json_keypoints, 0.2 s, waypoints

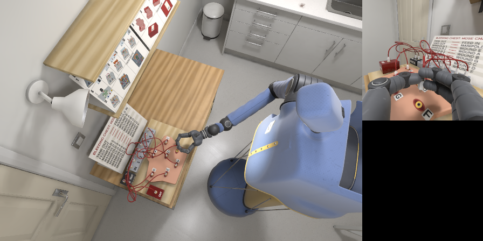R 576 57 954, 71 70 -10, 70 -71 0, 0, tips 0 -12 159, 15 0 156, -15 12 162. Base. Camera 389 439 2438, 14 -35 -93, -93 -37 0
{"arm": {"points": [490.9, -26.8, 965.8, 568.8, 64.2, 953.7, 582.8, 50.0, 953.6], "thumb": [0.0, -12.5, 159.1], "index": [15.2, 0.3, 156.3], "middle": [-15.2, 12.0, 161.8]}, "base": [0.0, 0.0, 0.000]}

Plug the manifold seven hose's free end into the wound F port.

{"arm": {"points": [497.1, -19.9, 934.7, 574.0, 71.9, 921.6, 588.1, 57.8, 921.3], "thumb": [0.0, -0.2, 150.9], "index": [15.2, -2.6, 154.3], "middle": [-15.2, -2.5, 154.2]}, "base": [0.1, 0.0, 0.000]}
